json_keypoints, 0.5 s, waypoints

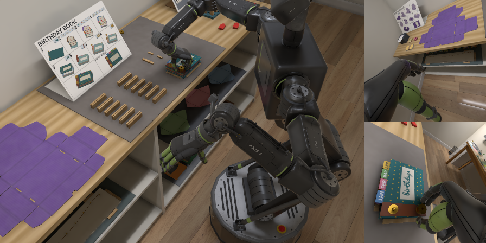R 394 -351 858, 0 1 -100, -90 -44 -1, 33, tips 15 23 124, 24 71 125, 6 71 125, -10 41 66, -22 39 59. L 402 390 1099, 0 -1 -100, -100 0 0, 96, tips 15 12 123, 21 -106 124, 4 -106 125, -13 -107 122, -28 -104 102. Base. Camera 415 1070 1990, -1 -69 -73, -100 3 -2
{"right": {"points": [393.4, -352.0, 978.3, 417.6, -339.3, 858.4, 369.7, -362.7, 858.1], "thumb": [14.8, 22.7, 124.3], "index": [23.7, 70.8, 125.3], "middle": [5.9, 71.3, 125.4], "ring": [-9.7, 40.6, 66.0], "little": [-21.6, 39.0, 59.0]}, "left": {"points": [402.0, 390.9, 1218.6, 344.2, 390.0, 1098.5, 460.2, 390.4, 1098.6], "thumb": [15.1, 12.0, 123.1], "index": [21.1, -105.7, 124.2], "middle": [4.0, -106.2, 125.3], "ring": [-12.5, -106.9, 121.5], "little": [-28.1, -104.4, 102.2]}, "base": [0.0, 0.0, 0.000]}

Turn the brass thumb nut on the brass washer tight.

{"right": {"points": [392.6, -351.3, 978.6, 392.6, -324.9, 858.6, 394.9, -378.5, 858.7], "thumb": [14.9, 22.8, 124.3], "index": [23.7, 71.2, 125.2], "middle": [5.8, 71.7, 125.4], "ring": [-9.7, 40.6, 66.1], "little": [-21.3, 39.0, 58.2]}, "left": {"points": [401.9, 391.0, 1218.0, 344.1, 390.1, 1097.9, 460.1, 390.5, 1098.1]}, "base": [0.1, 0.1, 0.000]}
